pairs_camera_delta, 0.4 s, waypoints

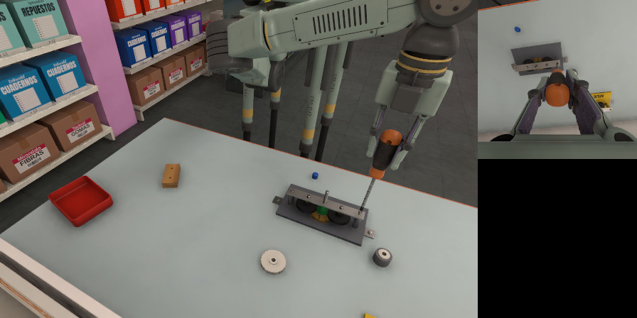R 261 -15 496, 0 78 63, 82 36 -45, 30. Base. Camera 520, 0 -78 -63

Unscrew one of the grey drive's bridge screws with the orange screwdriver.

position x=+1 y=+0 z=-2 rotation rx=-0.1 ry=+44.2 rz=+35.0 grip=-29 | base forward=+0 left=+0 turn_left=+0.0
